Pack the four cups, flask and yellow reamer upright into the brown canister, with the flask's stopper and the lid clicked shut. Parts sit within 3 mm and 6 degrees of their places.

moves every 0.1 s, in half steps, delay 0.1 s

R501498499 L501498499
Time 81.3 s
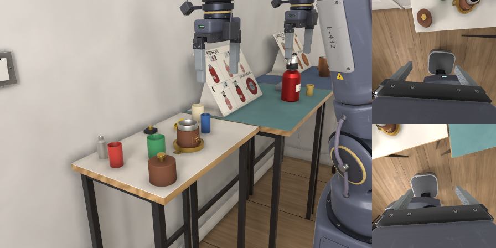C520 R583538503500600500569500572110e655478472 L516540439500600500569500572110e547477368

B503499500
B512495500
B524491500
B536486501
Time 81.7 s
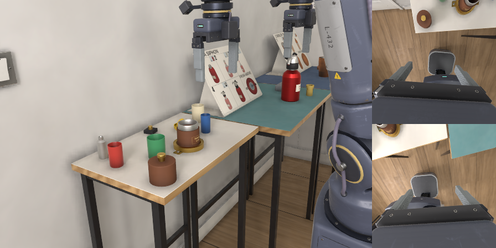C520 R581538507500600500569500572110e652478477 L514539443500600500569500572110e545477372

L499502504 B545482501
B552479501
B559477501
B563476501
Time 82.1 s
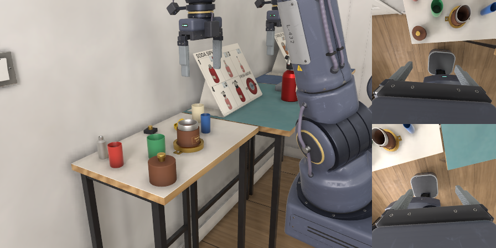C520 R571538528500600500569500572110e643478497 L504539464500600500569500572110e536477392

B563475501
B560476501
B557478501
B549481500
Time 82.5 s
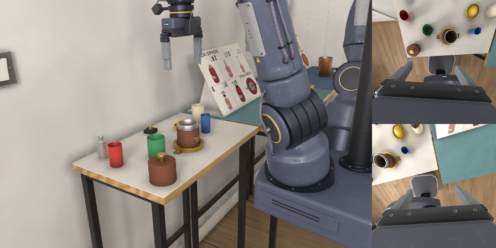C520 R559538553500600500569500572110e631478522 L493540489500600500569500573110e524477417

B539485500
B529489501
B517493501
hold
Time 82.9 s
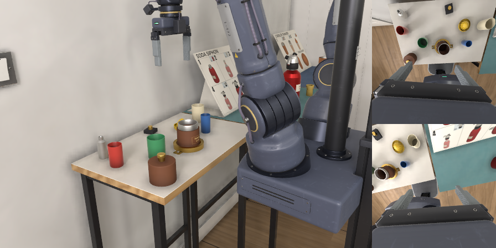C520 R553538565500600500569500573110e626478534 L487540501500600500569500573110e519477429

hold
hold
hold
hold
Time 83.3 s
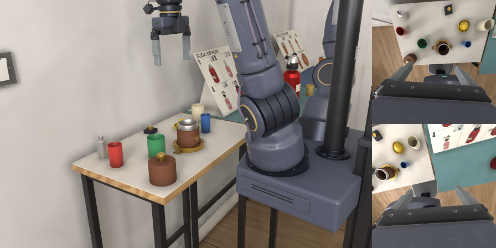C520 R553538565500600500569500573110e625478535 L487539501500600500569500573110e518477429

hold
hold
R516498493 L497512494500496500460
R533498488 L493530493500494500460
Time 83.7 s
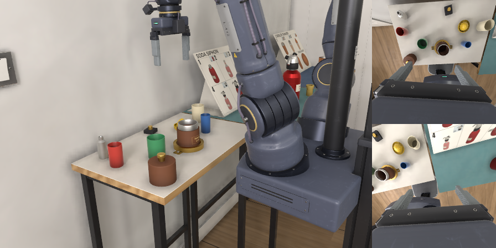C520 R554538565500600500569500573110e626478535 L486540501500600500568500573110e518477429

R561498480 L483556488500492500460
R581500472 L476574484500492500460
R588500467 L473590481500492500460
R578498471 L472592480501494501460
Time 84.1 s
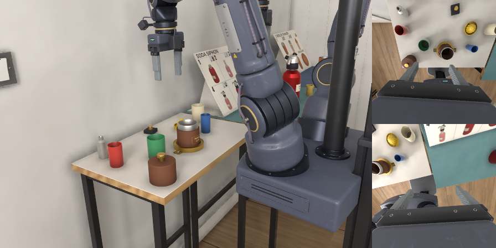C520 R568538560500600500569500573110e638478524 L482555498500600500564500577064e517477431

R563498478 L469598480501492501460
R543498484 L469598480500492500470
R524500490 L471594481500492500500
R514500495 L471594481501494501500
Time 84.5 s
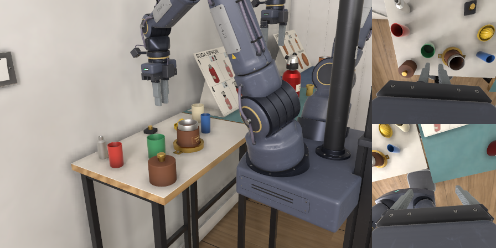C520 R578538557500600500569500573110e646479517 L475576494501600500559500580020e511479436

L475586483501496501500
R503498497 L480576486
L489554491
L496538496
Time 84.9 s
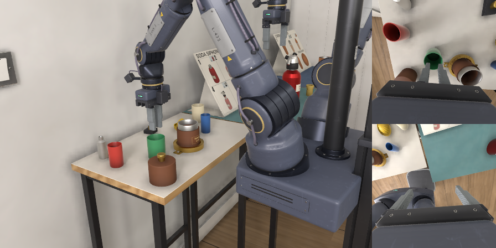C520 R579538557500600500569500573110e646479517 L471592491500600500558500581020e505483442

L500520497
L501510499
L501504499
hold
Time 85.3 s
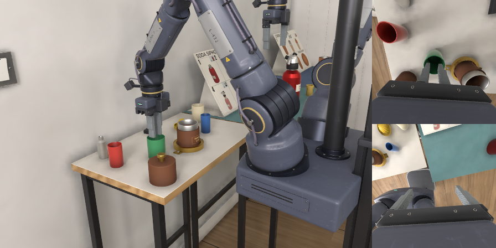C520 R579538557500600500569500573110e646479517 L471595491500600500558500581020e504484444

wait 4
R503498497 L501496499
hold
hold
hold
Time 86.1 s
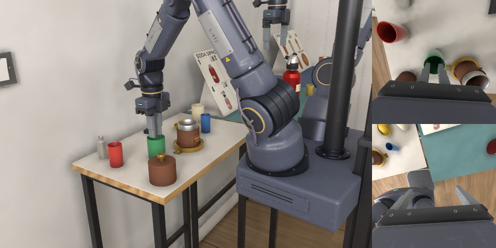C520 R579538557500600500569500573110e646479516 L471595491500600500558500581020e504484444

hold
L501502499
L503506500
L503508500
L501510499
L500510497
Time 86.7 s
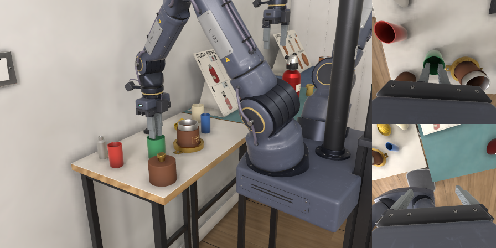C520 R579538557500600500569500573110e646479516 L471596492500600500558500581020e503484445

L501510499
L501508499
L501508499500500500514
hold
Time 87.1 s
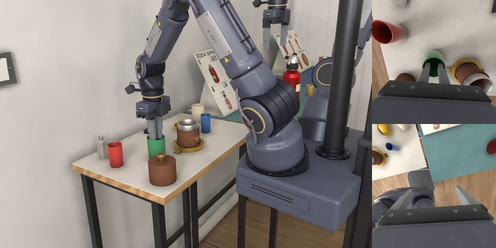C520 R579538557500600500569500573110e646479516 L471599492500600500558500581020e502485446

L501502499
hold
hold
hold
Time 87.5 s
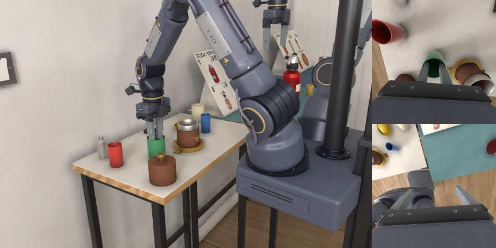C520 R579538557500600500569500573110e646479516 L471599492500600500558500581031e502485446

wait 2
L501484499
L503464500
L507436504
L517414512
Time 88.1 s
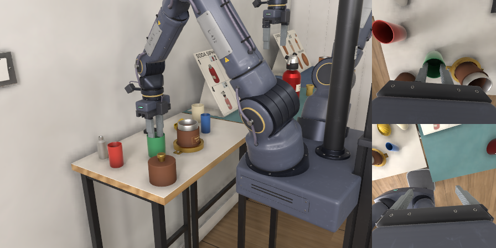C520 R579538557500600500569500573110e646479516 L471595492500600500558500582031e505483443

L534410523
L550416535
L567438546
L577460554
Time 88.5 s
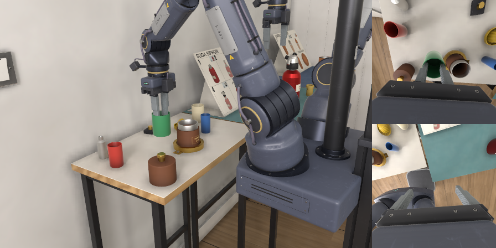C520 R579538557500600500569500573110e646479517 L479577497500600500558500581031e512479438

L580480554
L571492548
L553504535
L532510522
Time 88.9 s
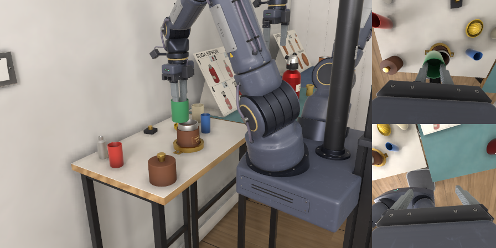C520 R579538557500600500569500573110e646479517 L494574508500600500558500581031e515479443

L515512510
L506510503
hold
hold
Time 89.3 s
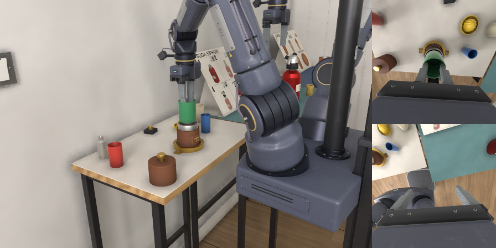C520 R579538557500600500569500573110e646479516 L497576511500600500558500581031e514479445

hold
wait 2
L503500497
L503506497
L500520497
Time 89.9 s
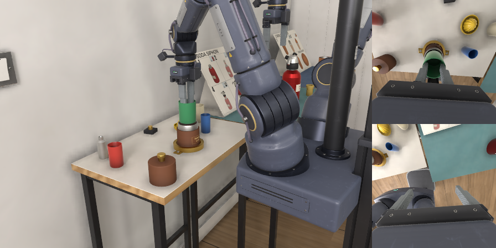C520 R579538557500600500569500573110e646479516 L497577511500600500558500581031e514479445

L500536497
L500562497
L501578499
L501574499
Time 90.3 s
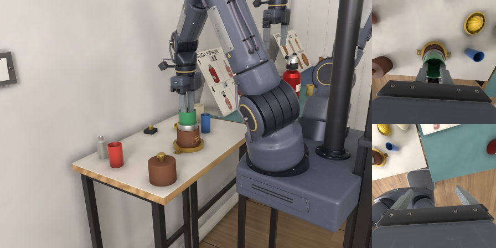C520 R579538557500600500569500573110e646479516 L497589511500600500558500582031e512481451

L503558497
L500538497
L500522497
hold
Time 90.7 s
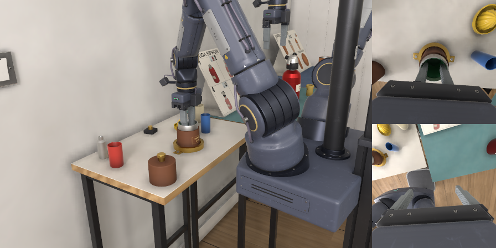C520 R579538557500600500569500573110e646479516 L497598511500600500558500581031e509484457

L501500499
hold
L501500499500500500490
hold
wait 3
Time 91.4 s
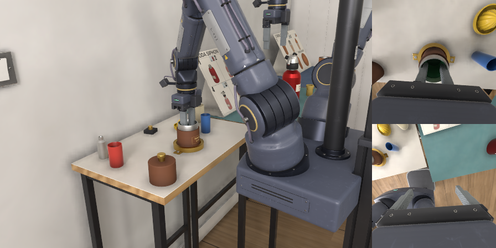C520 R579538557500600500569500573110e646479516 L497598511500600500558500581023e509484457

hold
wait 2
L501482499
L501464499
L501434504
